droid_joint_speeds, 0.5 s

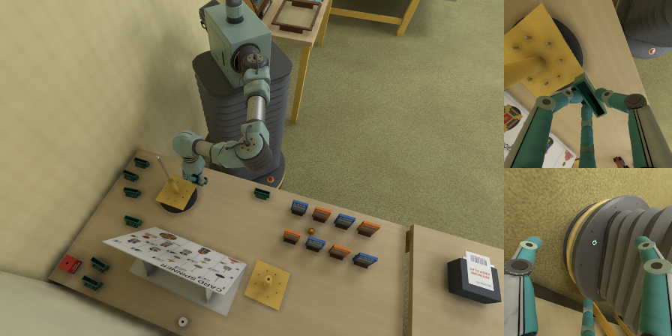R joints -20 37 -57 45 -55 32 37, -77 -313 407, -12 48 -87, 42 82 39, 142, tips 0 -82 147, 71 41 147, -71 41 147. L joints 91 68 -112 123 -128 86 -103, 378 344 849, 1 2 -100, -72 -70 -2, 20, tips 0 21 147, 13 -10 145, -13 -10 145. Torso joints 364. Base. Camera 407 958 1820, -22 -49 -85, -90 44 -1

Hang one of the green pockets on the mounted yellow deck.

[0.00, 0.00, 0.00, 0.00, 0.00, 0.00, 0.00, 0.00, 0.000, 0.000, 0.000, 0.000, 0.000, 0.000, 0.000, 0.000, 0.000, -0.06, -0.40, 0.08, -0.31, 0.06, 0.00, 0.07, 0.97, 0.000, 0.000, 0.000, 0.002, 0.002, -0.001, -0.002, 0.002, -0.001, 0.000, 0.000, 0.000, 0.000]
